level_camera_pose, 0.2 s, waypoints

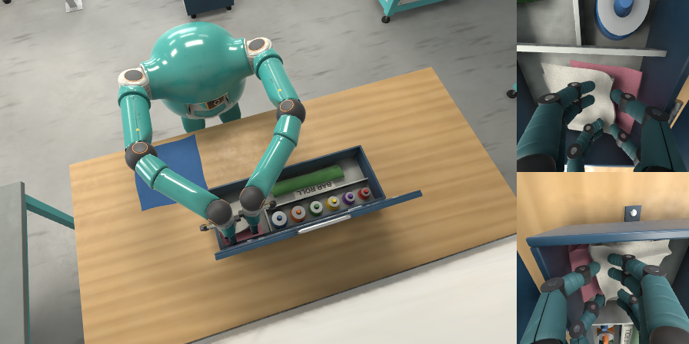R -114 1126 258, 5 100 2, -29 0 96, 10, tips 0 -12 143, 12 15 145, -12 14 145. L -48 1126 290, -6 100 -2, 28 0 -96, 22, tips 0 20 145, 12 -19 146, -12 -19 147. Base. Camera 1180, -2 92 39, 100 2 0
R471782315505600502471500596010t500500500i500500500m500500500 L488782322494600498528500404022t500500500i500500500m500500500 B500500500

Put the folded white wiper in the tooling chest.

R471782315505600502471500596022t500490504i500504502m500504502 L488781322494600498528500404023t500500501m500499500
